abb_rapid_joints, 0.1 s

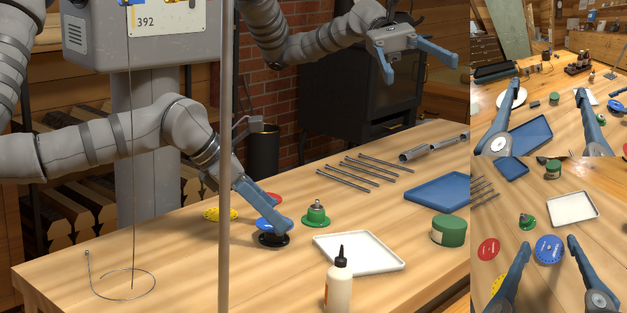R joints 30 35 -63 122 59 -69 -156, 413 35 54, 28 63 -73, 91 -41 0, 82. L joints -39 37 47 139 -110 50 -48, 417 401 283, 90 -34 -26, -40 -90 -20, 124. Camera 1202 -633 526, -76 56 -33, 59 81 2
T_ROB_R: MoveAbsJ [30.5,34.6,-63.0,122.2,58.6,-68.7,-155.8], vmax, fine, tool0;
T_ROB_R: g_MoveTo 81.8;
T_ROB_L: MoveAbsJ [-39.0,37.2,47.5,138.6,-110.0,49.9,-47.7], vmax, fine, tool0;
T_ROB_L: g_MoveTo 124.0;

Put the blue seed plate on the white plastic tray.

T_ROB_R: MoveAbsJ [29.9,33.8,-63.5,120.8,57.3,-67.5,-156.6], vmax, fine, tool0;
T_ROB_L: MoveAbsJ [-39.0,37.2,47.5,138.6,-110.0,49.9,-47.8], vmax, fine, tool0;
